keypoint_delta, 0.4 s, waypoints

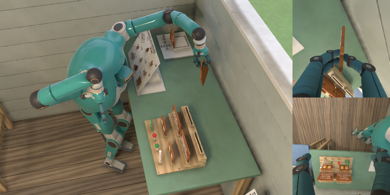R -253 1204 946, -1 100 0, -30 0 96, 126, tips 0 -84 140, 12 83 141, -12 83 141. L 301 1307 1349, 19 98 -3, 90 -18 -39, 2, tips 0 11 144, 12 -8 146, -12 -8 146. Base. Camera 2422, -2 76 64, 100 3 0

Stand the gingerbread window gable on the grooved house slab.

R500500500t500500500i500500500m500500500 L504506579498501514515497523t500478488i500518491m500518491
